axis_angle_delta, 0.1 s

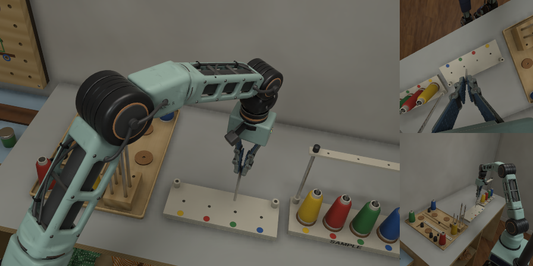R 486 -326 212, -1 1 -100, 20 98 0, 7. Base. Camera -209 -309 1028, 69 10 -72, 20 -98 6

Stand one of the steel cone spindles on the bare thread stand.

position: -0.3 -4.0 -0.2; rotation: -0.69 -0.25 -0.67 0.7; gripper: 0.0
base: 0.0 0.0 0.0
